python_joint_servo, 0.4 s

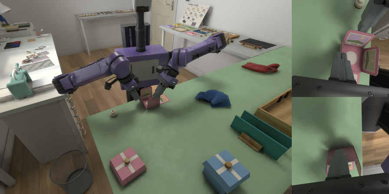R joints 96 49 113 111 -22 -121 8, 413 -113 69, -7 33 -94, -98 -22 0, 0. L joints 131 35 73 108 114 68 -31, 437 -15 77, 8 -52 -85, -97 -22 5, 0. Torso joints 492. Base. Camera 984 -209 519, -76 20 -61, 25 97 -1
right.servo_j([1.684, 0.851, 1.967, 1.935, -0.390, -2.108, 0.143])
right.gripper.move(0.000)
left.servo_j([2.291, 0.617, 1.268, 1.880, 1.998, 1.182, -0.548])
left.gripper.move(0.000)
torso.move(0.492)
base.move(0.000, 0.000, 0.000)

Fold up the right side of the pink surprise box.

right.servo_j([1.368, 0.855, 2.127, 2.032, -0.601, -1.708, -0.060])
left.servo_j([2.290, 0.618, 1.268, 1.883, 1.997, 1.176, -0.544])
